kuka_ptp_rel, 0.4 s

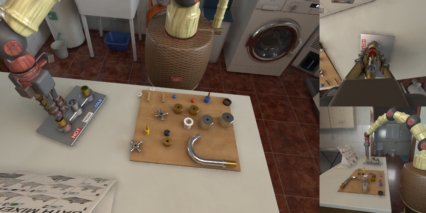R joints 39 35 21 66 0 60 -28, 584 -440 131, -2 2 -100, -19 -98 -1, 23. Torso joints 205. Camera 952 -96 686, -60 1 -80, -5 100 5

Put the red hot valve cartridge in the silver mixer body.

PTP_REL {A1 0.01, A2 0.30, A3 0.44, A4 0.18, A5 0.01, A6 -0.93, A7 -0.02}
GRIP(12.0)
